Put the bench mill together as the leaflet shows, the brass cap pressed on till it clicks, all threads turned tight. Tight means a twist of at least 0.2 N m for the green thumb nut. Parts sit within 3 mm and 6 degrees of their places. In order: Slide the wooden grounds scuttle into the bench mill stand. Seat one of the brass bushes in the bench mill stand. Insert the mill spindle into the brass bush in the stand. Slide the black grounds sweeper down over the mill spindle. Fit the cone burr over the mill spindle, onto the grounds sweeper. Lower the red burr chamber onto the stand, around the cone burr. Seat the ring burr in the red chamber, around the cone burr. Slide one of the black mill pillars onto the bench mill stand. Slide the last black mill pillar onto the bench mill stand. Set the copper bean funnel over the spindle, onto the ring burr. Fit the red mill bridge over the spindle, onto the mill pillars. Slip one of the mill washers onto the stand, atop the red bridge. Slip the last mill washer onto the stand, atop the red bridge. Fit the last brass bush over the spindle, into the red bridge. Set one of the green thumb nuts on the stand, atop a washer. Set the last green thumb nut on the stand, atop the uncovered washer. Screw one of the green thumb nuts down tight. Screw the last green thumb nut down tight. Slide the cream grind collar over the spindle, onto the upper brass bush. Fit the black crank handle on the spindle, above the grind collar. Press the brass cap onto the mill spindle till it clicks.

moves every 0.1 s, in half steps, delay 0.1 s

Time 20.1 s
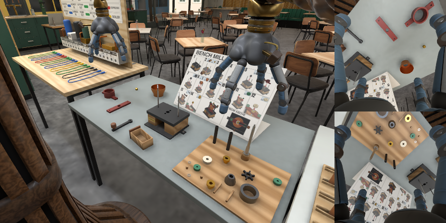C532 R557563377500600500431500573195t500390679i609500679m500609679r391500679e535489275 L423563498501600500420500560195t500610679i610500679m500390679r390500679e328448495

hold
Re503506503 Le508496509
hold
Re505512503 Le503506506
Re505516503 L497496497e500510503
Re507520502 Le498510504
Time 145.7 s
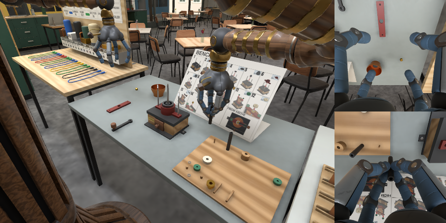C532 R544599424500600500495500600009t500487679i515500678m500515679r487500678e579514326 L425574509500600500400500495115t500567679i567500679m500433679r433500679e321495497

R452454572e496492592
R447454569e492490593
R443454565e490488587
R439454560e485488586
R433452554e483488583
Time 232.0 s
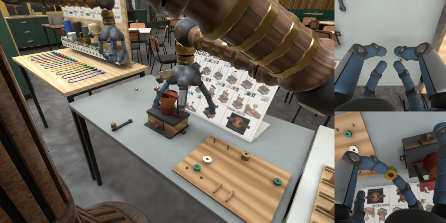C532 R513592417500600500516500599021t500480662i615500677m500521662r384500677e571531335 L426574508500600500400500495031t500525679i525500679m500475679r475500678e322494497

R471450585501484499500e514436614
R471450585501484501500e496454606
R470450583501484501500e486468596
R470450581503486500500e481466592
R475468568503488500500e480474574
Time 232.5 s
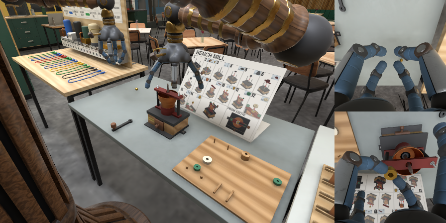C532 R504578441500600499500501600021t500480662i615500677m500521662r384500677e570517364 L425574508500600500400500495031t500525679i525500679m500475679r475500678e322494497

R482496546503490500500
R492510524
hold
hold
hold
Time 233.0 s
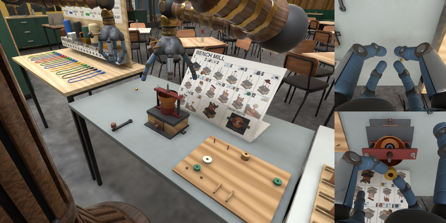C532 R501577451500600500495500600021t500480662i615500677m500521662r384500677e567517371 L425574508500600500400500495031t500525679i525500679m500475679r475500678e322494497

R500500497
hold
hold
hold
R502500496
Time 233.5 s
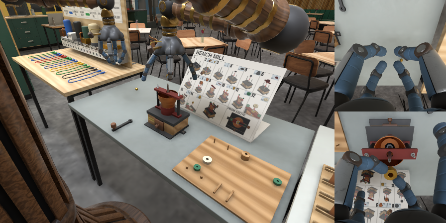C532 R501577451500600501495499600021t500480662i615500677m500521662r384500677e567517370 L425574508500600500400500495031t500525679i525500679m500475679r475500678e322494497

hold
R500498497
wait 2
R496504490
R492510485
R492514485
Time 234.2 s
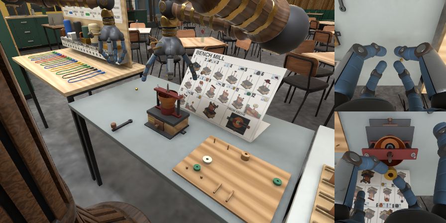C532 R501578450500600501495499600021t500480662i615500677m500521662r384500677e567518370 L425574508500600500400500495031t500525679i525500679m500475679r475500678e322494497

R495514488
R496514493
R499512496
R500512497
R500512497
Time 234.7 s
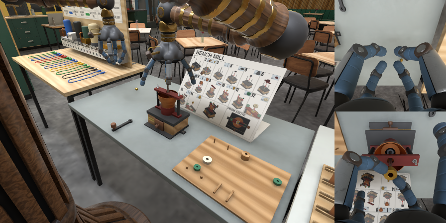C532 R500582449500600501495499600021t500480662i615500677m500521662r384500677e567520369 L425574508500600500400500495031t500525679i525500679m500475679r475500678e322494497

hold
hold
hold
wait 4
R499502496
R499508496
